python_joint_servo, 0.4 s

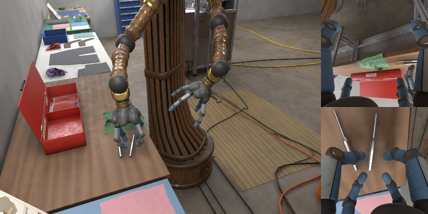R joints -34 -41 88 88 47 -82 -46, 109 -807 909, 14 -3 -99, 97 -18 14, 64, tips 0 -42 179, 41 0 179, 0 42 179, -41 0 179. L joints -54 48 -37 35 63 -77 -139, 245 -494 943, -53 -20 -82, 79 -46 -40, 195, tips 0 109 179, 110 0 179, 0 -110 179, -110 0 179. Torso joints 602. Base. Camera 654 -1505 1599, -42 75 -51, 88 47 -3
right.servo_j([-0.595, -0.715, 1.542, 1.539, 0.812, -1.425, -0.803])
right.gripper.move(0.064)
right.move_thumb(0.000, -0.042, 0.179)
right.move_index(0.041, 0.000, 0.179)
right.move_middle(0.000, 0.042, 0.179)
right.move_ring(-0.041, 0.000, 0.179)
left.servo_j([-0.938, 0.830, -0.640, 0.609, 1.092, -1.343, -2.423])
left.gripper.move(0.195)
left.move_thumb(0.000, 0.109, 0.179)
left.move_index(0.110, 0.000, 0.179)
left.move_middle(0.000, -0.110, 0.179)
left.move_ring(-0.110, 0.000, 0.179)
torso.move(0.602)
base.move(0.000, 0.000, 0.000)

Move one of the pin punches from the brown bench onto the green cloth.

right.servo_j([-0.622, -0.737, 1.515, 1.542, 0.771, -1.472, -0.761])
right.gripper.move(0.049)
right.move_thumb(0.000, -0.035, 0.179)
right.move_index(0.034, 0.000, 0.178)
right.move_middle(0.000, 0.034, 0.178)
right.move_ring(-0.034, 0.000, 0.178)
